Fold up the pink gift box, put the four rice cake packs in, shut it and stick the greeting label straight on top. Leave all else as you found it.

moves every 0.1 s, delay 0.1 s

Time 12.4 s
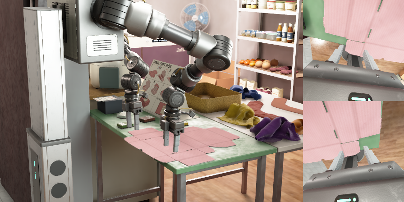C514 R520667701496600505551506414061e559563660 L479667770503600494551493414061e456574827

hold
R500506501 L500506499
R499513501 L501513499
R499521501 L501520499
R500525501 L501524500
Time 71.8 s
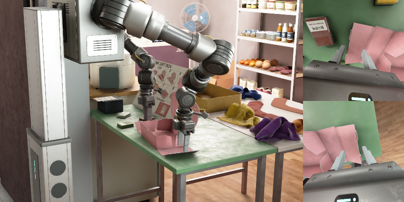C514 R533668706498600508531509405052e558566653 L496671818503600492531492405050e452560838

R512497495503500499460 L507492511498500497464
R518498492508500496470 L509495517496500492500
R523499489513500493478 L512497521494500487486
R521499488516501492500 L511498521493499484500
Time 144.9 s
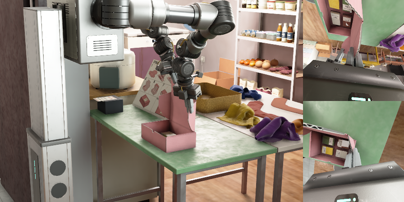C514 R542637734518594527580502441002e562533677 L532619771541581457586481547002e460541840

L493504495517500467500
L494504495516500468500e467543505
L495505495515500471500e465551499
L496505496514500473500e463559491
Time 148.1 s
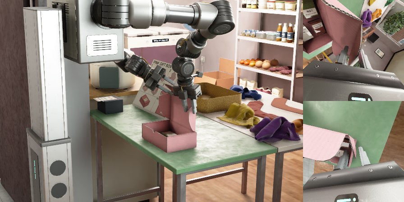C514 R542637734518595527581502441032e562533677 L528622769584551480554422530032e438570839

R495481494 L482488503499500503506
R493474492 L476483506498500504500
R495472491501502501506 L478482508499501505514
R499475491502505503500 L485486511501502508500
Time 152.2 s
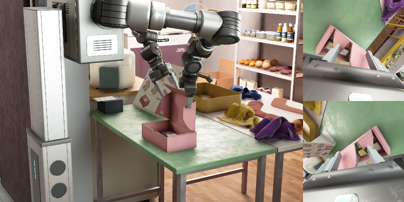C514 R541627746501586552500552414078e565541659 L524628779544586472572448454080e459537841

R499502500501499500500 L499501499499501499500
R497504499 L498503498499502499500
R494506497502497500500 L495506497499503499500
R491507496503495501500 L492507495498505498500
R484509493504490501500 L486508490497510496500
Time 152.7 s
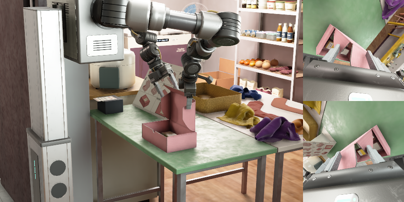C514 R540628746500585553502553415079e565542658 L523629778544585470570447452080e458538841

R477510490505485500500e499512485 L480509487497515495500e486510506
R473513488505482500500e498512488 L476512485497518496500
R472517487503480501500 L475515484497520498500
R475520487501479501500 L476519485499521500500
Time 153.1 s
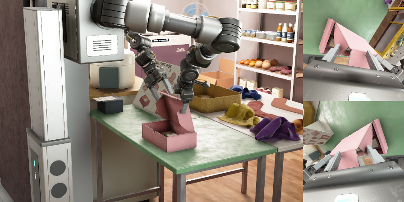C514 R532632742489581558517559421079e565547652 L515633774542581459557441442080e453542844

R477522488500479501500 L478521488500521500500
R481523489500480500500 L481522490500519500500
R484523490499481500500 L484523492500518500500
R488522491499484500500 L487521495500516500500
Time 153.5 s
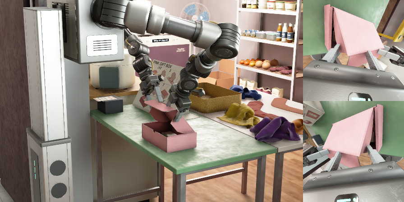C514 R521642737470580552541560431079e563553653 L505642768526580446535440428080e454548842

R492519493499487499500 L490519497501513501500
R495515494499490499500 L492515499502510501500e504509495
R498511495499493499500 L495510500502507500500e501508497
L497506501501504500500e500506498
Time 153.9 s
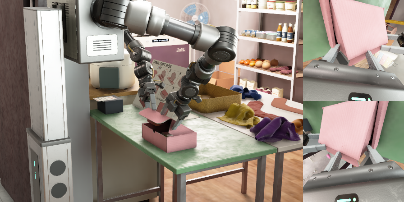C514 R518649734462581545553559439078e562555656 L501649767517581444522441422080e456551840

R500502499
hold
hold
hold
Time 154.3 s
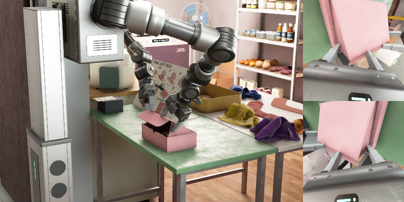C514 R518650733461581544555558440079e562555656 L500650767514581444520442421080e456552839

hold
R501497498494503497500
R503492495488507494500
R505487494483512491500e503474528
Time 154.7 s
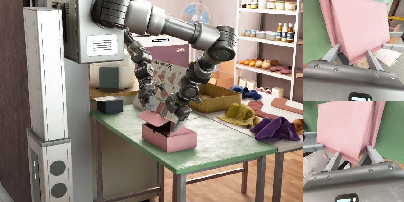C514 R518649733465584540554554435078e562554657 L500650767514582444520442421080e456552839

R505485493480517489500e500470539
R503486496479523489500
R499488499481528490497
R494491503484534492500
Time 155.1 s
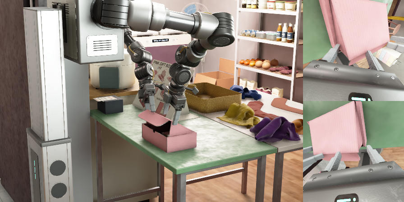C514 R520644730486597522538526411078e562543671 L500650767515581444520442421080e456552839

R490493506486539493500
R489496507490541495500e479498544
R490498509494543497495
R492502509497546499500
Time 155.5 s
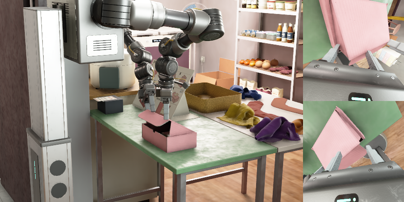C514 R516641733502600508485508401070e555541691 L500650767515581444520442421080e456552839

R493505509499548500496 L500501499
R494506509501547500500
R494506508502542500496e491512509
R495506506502531499500
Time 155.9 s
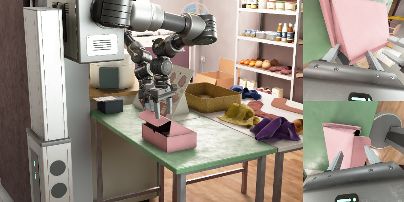C514 R513643737506600504423508437062e549547698 L500650767515581444520442421080e456552839

R497506504502520498492 L500500499
R499507502503510496500
R499507500504503494495
R500505499504500493500
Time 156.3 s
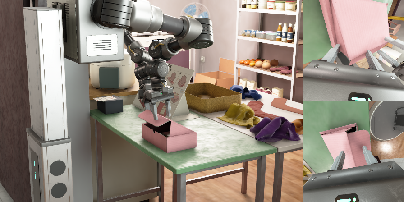C514 R512646739512599507413514453049e546550700 L500650767515581444520442421080e456552839

R500504499503500493500 L500499500
R500502500502500496500 L500496504
L501492510
L504490515
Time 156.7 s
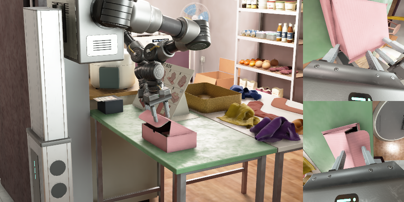C514 R512647738518598510414521454049e544552702 L500649768515581444520442421080e456551840

L509490517
L521494518504497502500
L534498519509494505506
L548501520516491508500
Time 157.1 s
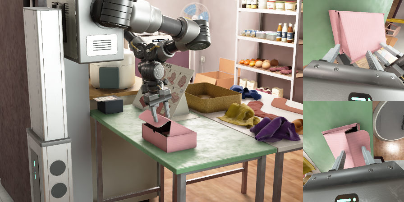C514 R512647739518598510414521454049e544552702 L508646777514585449525447419080e459546839

L556503521521489510511e557482461
L552504515522489510500
L543506506521491509506
L533515489518494509500
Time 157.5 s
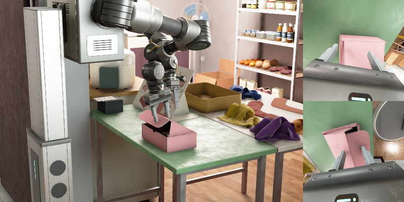C514 R512647738518598510414521454049e544551702 L527647783508596474541473413097e476541827

L528525475516496509503
L523532469512498507500
L519533470509499505500
L510532477506499503500e508534448
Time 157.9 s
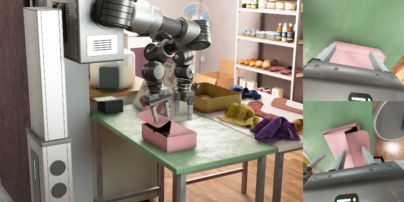C514 R512647738518598510414521454049e544551702 L539659772497600494547497412100e495551792

L501530482e500533465
L495525488e496527481
L495518491
L497510495501500500500
